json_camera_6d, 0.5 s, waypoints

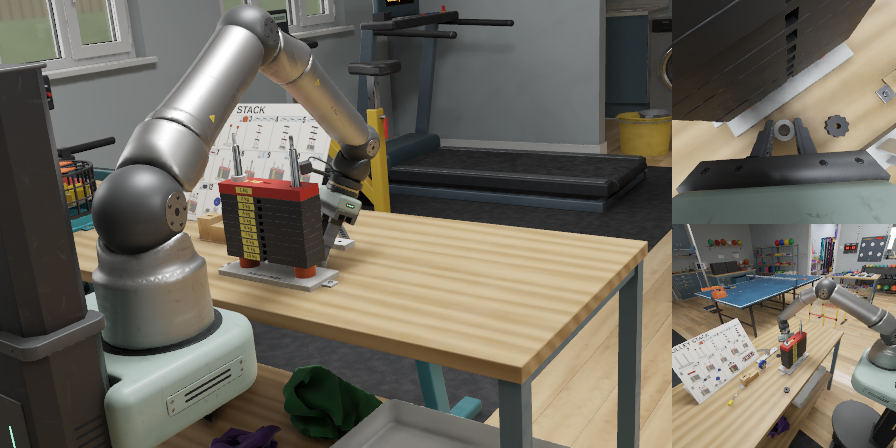R -33 53 1539, -35 93 9, -38 -23 89, 28. Base. Camera 1294, -9 -95 -28
{"arm": {"position": [-0.033, 0.053, 1.539], "rotation": [-0.854, -0.281, -0.438, -0.383, -0.231, 0.894], "gripper": 0.028}, "base": [0.000, 0.000, 0.000]}

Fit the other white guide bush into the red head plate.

{"arm": {"position": [-0.034, 0.033, 1.533], "rotation": [-0.851, -0.273, -0.448, -0.396, -0.224, 0.890], "gripper": 0.000}, "base": [0.000, 0.000, 0.000]}
